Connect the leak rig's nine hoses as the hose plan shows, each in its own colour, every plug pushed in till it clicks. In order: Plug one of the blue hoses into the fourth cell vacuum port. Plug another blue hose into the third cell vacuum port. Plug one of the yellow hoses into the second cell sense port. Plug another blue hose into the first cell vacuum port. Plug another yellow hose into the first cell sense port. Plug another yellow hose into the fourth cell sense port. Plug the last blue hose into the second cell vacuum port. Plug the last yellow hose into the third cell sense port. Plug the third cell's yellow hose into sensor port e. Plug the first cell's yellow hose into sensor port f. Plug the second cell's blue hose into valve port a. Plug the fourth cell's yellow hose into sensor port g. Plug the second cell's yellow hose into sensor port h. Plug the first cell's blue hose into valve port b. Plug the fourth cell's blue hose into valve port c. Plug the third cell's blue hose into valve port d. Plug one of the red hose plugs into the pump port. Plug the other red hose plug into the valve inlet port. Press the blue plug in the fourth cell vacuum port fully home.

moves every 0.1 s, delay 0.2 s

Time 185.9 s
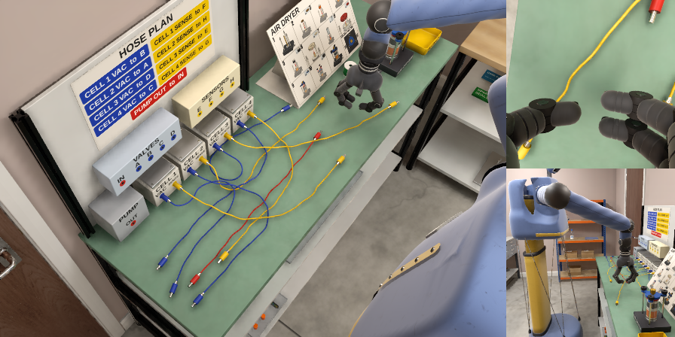C556 R589811524497600501411497546018t500479659i515519660m485520660e684679497

R552499520500517499500
R545498517500514499500
R539498514500511499500
R530499511500507499500
R522499508500504499500
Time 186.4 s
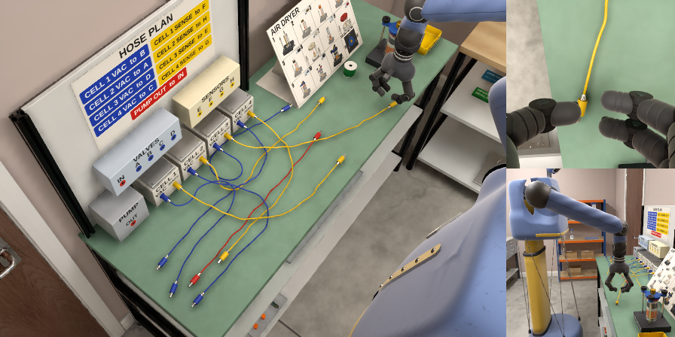C556 R617811535499600500431499573018t500479659i515519660m485520660e702678488

R512498504
hold
hold
hold
hold
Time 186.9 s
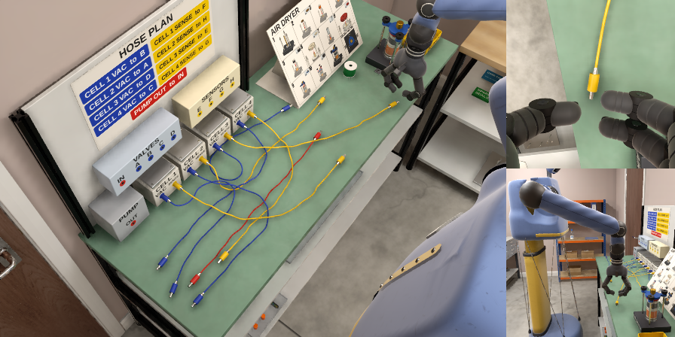C556 R625811539500600500435500576018t500479659i515519660m485520660e707678485

R494511495500499500500t500499500i500502500m500501500
R487524492500497500500
R487530492501497500500
R489527493501497500500
R495522494
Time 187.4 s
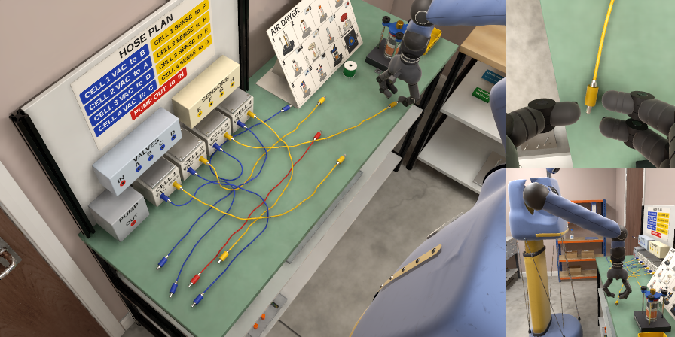C556 R622819537500600500433500574020t500478659i515521660m485520660e704679487

R499515496e491503505
R501507498
R500500499
hold
Rm500501500
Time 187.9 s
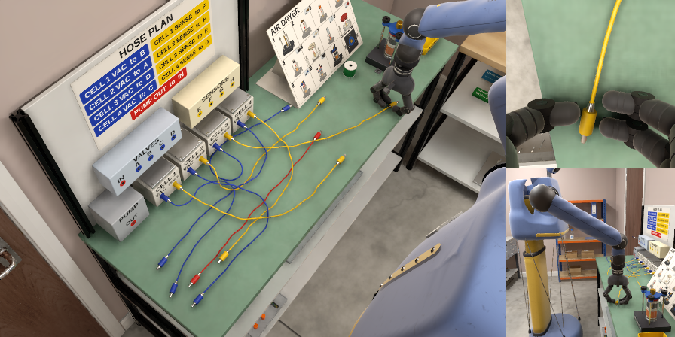C556 R620828536500600500432500573020t500478658i515521660m485520660e699682490

Rt500504500i500496500m500496500
Rt500505500
Ri500496500m500495500
Rt500503501i500496501m500495501
Rt500497501i500496501
Ri500496500m500500501
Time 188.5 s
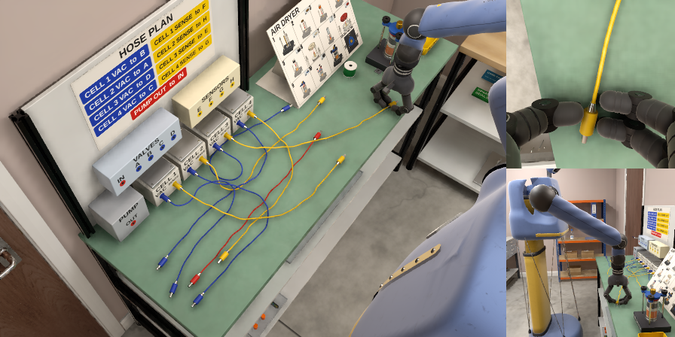C556 R620828536500600500432500573014t500481658i515518659m485518660e699682490

Ri500495500m500501500
Ri500495500
Ri500495500
Ri500495500
Ri500495500
